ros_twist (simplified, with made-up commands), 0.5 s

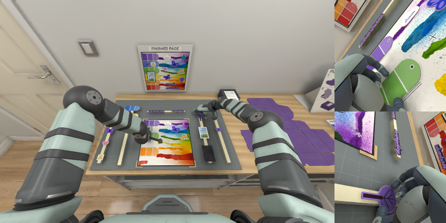R 644 -228 25, -1 -1 -100, 57 82 -2, 22, tips 13 16 90, 13 64 91, 5 37 62, -9 34 55. L 498 102 9, 0 -1 -100, -100 0 0, 27, tips 11 -12 91, 13 -66 91, 5 -38 53, -9 -36 47. Base. Head 0 50. Camera 133 -1 684, 64 0 -77, 0 -100 0

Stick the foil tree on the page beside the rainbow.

right_twist: {linear: {x: 0.000, y: -0.001, z: 0.002}, angular: {x: 0.00, y: 0.00, z: 0.00}}
right_gripper: {position: 0.007}
right_thumb: {thumb_x: 0.000, thumb_y: 0.007, thumb_z: -0.002}
right_index: {index_x: 0.000, index_y: -0.012, index_z: -0.004}
right_middle: {middle_x: 0.000, middle_y: 0.000, middle_z: -0.002}
right_ring: {ring_x: -0.001, ring_y: 0.000, ring_z: -0.002}
left_twist: {linear: {x: -0.050, y: -0.003, z: 0.020}, angular: {x: 0.00, y: 0.13, z: -0.02}}
left_gripper: {position: 0.034}
left_thumb: {thumb_x: 0.005, thumb_y: 0.006, thumb_z: 0.003}
left_index: {index_x: -0.002, index_y: -0.009, index_z: 0.001}
left_middle: {middle_x: 0.000, middle_y: 0.000, middle_z: 0.010}
left_ring: {ring_x: 0.000, ring_y: 0.004, ring_z: 0.010}
cmd_vel: {linear: {x: 0.000, y: 0.000}, angular: {z: 0.000}}
head: {pan: 0.00, tilt: 0.00}
